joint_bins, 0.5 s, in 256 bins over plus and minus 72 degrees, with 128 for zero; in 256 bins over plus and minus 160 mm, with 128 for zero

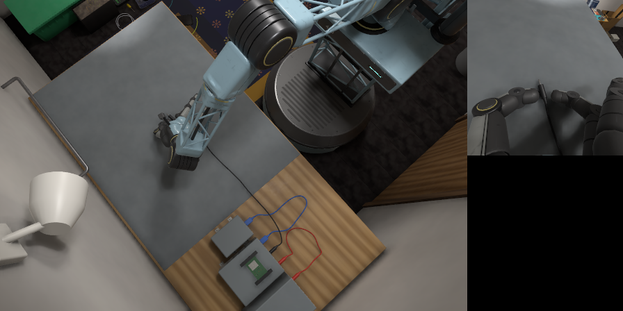R joints 8 62 6 84 124 -66 44, 741 -248 16, -26 -68 -69, -96 23 14, 20, tips 0 -23 157, 30 122 159, 0 21 160, -30 124 157. Torso joints 473. Camera 831 188 1207, -13 -14 -98, -74 67 0

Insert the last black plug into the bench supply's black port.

128 129 128 128 128 128 129 34 128 128 128 128 128 128 128 128 128 128 128 128 128
